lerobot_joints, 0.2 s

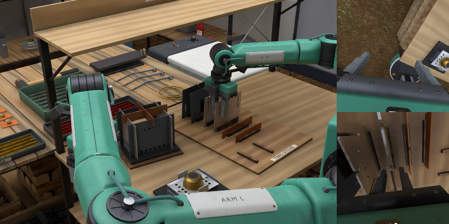R joints 85 49 -85 93 -93 91 -35, 633 -298 82, 0 1 -100, -98 21 0, 30. L joints 110 58 -98 99 -78 97 -138, 579 348 226, 0 0 -100, 0 -100 0, 110. Torso joints 527. Base. Camera -44 914 820, 53 -71 -47, -81 -59 -2
{"right_j1.pos": 85.4, "right_j2.pos": 49.1, "right_j3.pos": -85.5, "right_j4.pos": 92.7, "right_j5.pos": -92.8, "right_j6.pos": 90.7, "right_j7.pos": -34.5, "right_grip.pos": 27, "left_j1.pos": 110.4, "left_j2.pos": 57.6, "left_j3.pos": -98.0, "left_j4.pos": 99.2, "left_j5.pos": -77.8, "left_j6.pos": 97.2, "left_j7.pos": -138.3, "left_grip.pos": 100, "t1.pos": 526.8, "forward.pos": 0.0, "left.pos": 0.0, "turn_left.pos": 0.0}

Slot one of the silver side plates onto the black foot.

{"right_j1.pos": 84.9, "right_j2.pos": 52.4, "right_j3.pos": -85.3, "right_j4.pos": 93.2, "right_j5.pos": -92.9, "right_j6.pos": 90.5, "right_j7.pos": -37.2, "right_grip.pos": 27, "left_j1.pos": 110.4, "left_j2.pos": 57.6, "left_j3.pos": -98.0, "left_j4.pos": 99.1, "left_j5.pos": -77.8, "left_j6.pos": 97.2, "left_j7.pos": -138.4, "left_grip.pos": 100, "t1.pos": 526.8, "forward.pos": 0.0, "left.pos": 0.1, "turn_left.pos": 0.0}
